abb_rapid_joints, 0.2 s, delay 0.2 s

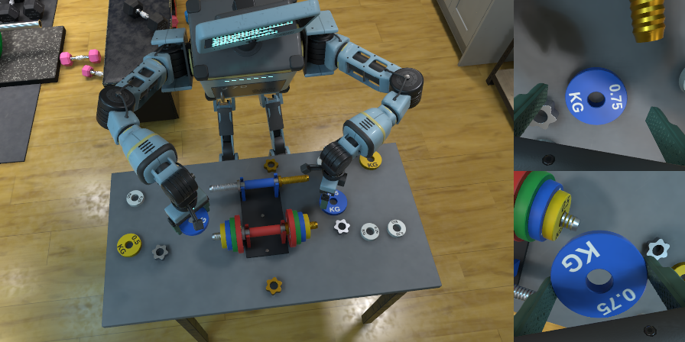R joints 147 28 -117 73 -64 85 2, 611 -218 996, 0 0 -100, 59 -81 0, 95. L joints 133 44 -107 104 -84 80 -56, 514 218 884, 1 1 -100, -91 42 0, 110. Torso joints 361. Base. Camera 1122 -57 2151, -49 3 -87, 11 99 -2
T_ROB_R: MoveAbsJ [147.1,28.0,-116.8,72.8,-63.8,85.1,1.8], vmax, fine, tool0;
T_ROB_R: g_MoveTo 94.6;
T_ROB_L: MoveAbsJ [132.9,43.5,-106.5,104.1,-83.8,80.5,-56.3], vmax, fine, tool0;
T_ROB_L: g_MoveTo 110.0;
Set_torso [360.8];
Set_base [0.0,0.0,0.0];

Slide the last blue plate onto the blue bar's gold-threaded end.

T_ROB_R: MoveAbsJ [147.2,27.8,-116.7,72.6,-63.7,85.4,1.8], vmax, fine, tool0;
T_ROB_R: g_MoveTo 84.6;
T_ROB_L: MoveAbsJ [132.6,43.8,-106.6,104.0,-84.0,80.2,-56.7], vmax, fine, tool0;
Set_base [0.8,0.5,0.1];
